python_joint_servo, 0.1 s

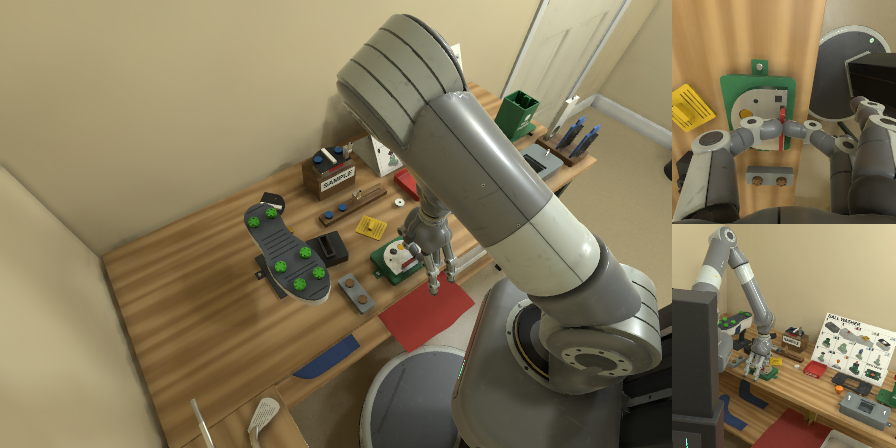R joints -5 49 -46 139 76 39 82, 315 -216 60, 0 0 -100, -89 45 0, 0, tips 0 -14 158, 30 95 176, 0 8 160, -30 95 176. Torso joints 846. Base. Camera 271 315 875, 28 -52 -81, -88 -48 0
arm.servo_j([-0.082, 0.859, -0.807, 2.425, 1.334, 0.674, 1.425])
arm.gripper.move(0.000)
arm.move_thumb(0.000, -0.014, 0.158)
arm.move_index(0.030, 0.095, 0.176)
arm.move_middle(0.000, 0.008, 0.160)
arm.move_ring(-0.030, 0.095, 0.176)
torso.move(0.846)
base.move(0.000, 0.000, 0.000)

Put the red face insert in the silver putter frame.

arm.servo_j([-0.052, 0.860, -0.787, 2.431, 1.390, 0.680, 1.354])
arm.move_thumb(0.000, -0.009, 0.155)
arm.move_middle(0.000, 0.000, 0.155)
